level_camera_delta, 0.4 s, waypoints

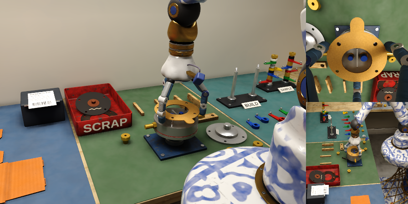R 73 319 652, 0 100 0, -99 0 11, 116, tips 0 -67 147, 57 34 147, -56 33 147. Base. Camera 429, 1 42 91, 100 -3 0

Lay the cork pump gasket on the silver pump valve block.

R500508501499500500485t500502500i497498500m504498501 B500500500
